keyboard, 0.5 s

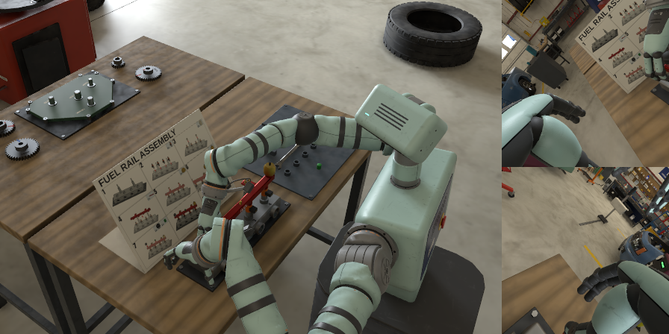R -74 1011 876, 2 100 -2, -42 -1 -91, 35, tips 11 18 104, 20 65 105, 6 65 105. L -101 896 683, 0 100 0, 87 0 -49, 81, tips 13 10 103, 18 -89 104, 3 -89 105. Base. Camera 1170, 2 66 75, 100 -3 0

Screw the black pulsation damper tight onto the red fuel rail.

R> a4 r1 w14 q10 j1 z9 thumb 1 -6 0 L> d1 s1
